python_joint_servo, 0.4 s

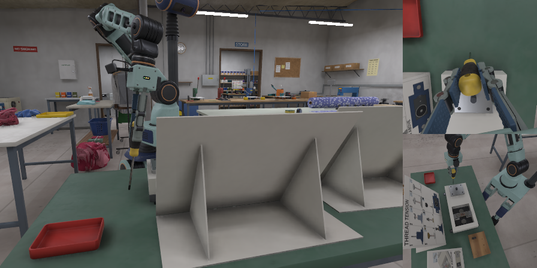R joints 102 41 85 111 -53 73 106, 340 -320 185, -4 -15 -99, -97 26 0, 31. Torso joints 358. Base. Camera 960 -654 318, -71 68 -20, 69 72 0
arm.servo_j([1.787, 0.723, 1.483, 1.936, -0.932, 1.280, 1.854])
arm.gripper.move(0.031)
torso.move(0.358)
base.move(0.000, 0.000, 0.000)

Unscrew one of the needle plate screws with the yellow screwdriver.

arm.servo_j([1.779, 0.617, 1.582, 1.764, -0.739, 1.457, 1.956])
arm.gripper.move(0.000)
